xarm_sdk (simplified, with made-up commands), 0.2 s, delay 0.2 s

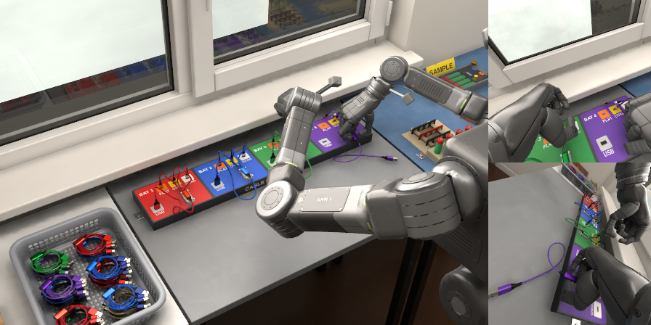R 554 -83 34, 0 0 -100, 13 99 0, 11, tips 18 29 106, 18 65 108, 7 44 74, -10 40 66, -21 39 59. L 639 42 107, 12 -41 -90, -99 1 -14, 6, tips 17 -32 106, 18 -63 108, 6 -44 74, -10 -40 66, -21 -39 60. Base. Camera -456 890 1160, 64 -39 -67, -52 -86 0
right.set_servo_cartesian([553.8, -82.8, 33.7, 180.0, 0.1, 172.5])
right.set_gripper_position(94)
right.move_thumb(17.6, 28.8, 106.4)
right.move_index(17.6, 65.1, 107.8)
right.move_middle(6.7, 43.6, 73.8)
right.move_ring(-9.9, 40.4, 66.2)
right.move_little(-21.0, 39.1, 59.3)
left.set_servo_cartesian([638.7, 42.3, 106.5, -171.2, -23.8, -94.2])
left.set_gripper_position(53)
left.move_thumb(17.2, -32.2, 106.3)
left.move_index(17.9, -62.7, 107.6)
left.move_middle(6.3, -43.6, 74.4)
left.move_ring(-9.6, -40.5, 65.8)
left.move_little(-21.1, -38.8, 60.0)
base.move(0.0, 0.0, 0.0)

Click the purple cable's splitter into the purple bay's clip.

right.set_servo_cartesian([553.1, -81.7, 32.5, 179.9, 0.2, 172.6])
right.set_gripper_position(45)
right.move_thumb(17.6, 33.8, 106.4)
right.move_index(17.6, 60.0, 107.8)
right.move_middle(6.6, 43.4, 74.4)
right.move_ring(-10.1, 40.4, 65.4)
right.move_little(-21.4, 39.1, 58.6)
left.set_servo_cartesian([638.7, 42.2, 106.5, -171.1, -23.8, -94.3])
left.set_gripper_position(56)
left.move_thumb(16.9, -31.8, 106.3)
left.move_index(17.9, -62.6, 107.5)
left.move_middle(6.3, -43.7, 73.8)
left.move_ring(-9.7, -40.5, 65.2)
left.move_little(-20.9, -38.8, 60.0)
